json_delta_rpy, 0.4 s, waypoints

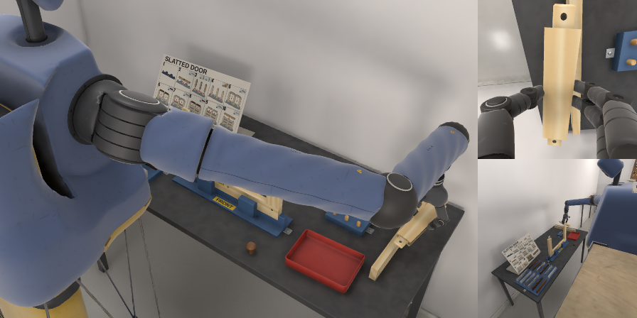R 796 -711 92, 10 -2 -99, 17 99 0, 42, tips 0 -32 176, 15 32 177, -15 32 177. Base. Camera -509 -951 1331, 62 46 -64, 60 -80 0

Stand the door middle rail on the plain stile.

{"arm": {"position": {"x": -22.9, "y": 58.9, "z": 34.7}, "rotation": {"roll": 4.8, "pitch": -9.2, "yaw": -14.9}, "grip": 0.18, "thumb": {"thumb_x": 0.0, "thumb_y": 24.3, "thumb_z": -8.4}, "index": {"index_x": 0.0, "index_y": -19.6, "index_z": -5.8}, "middle": {"middle_x": 0.0, "middle_y": -19.6, "middle_z": -5.8}}, "base": {"forward": 0.0, "left": -0.1, "turn_left": 0.0}}
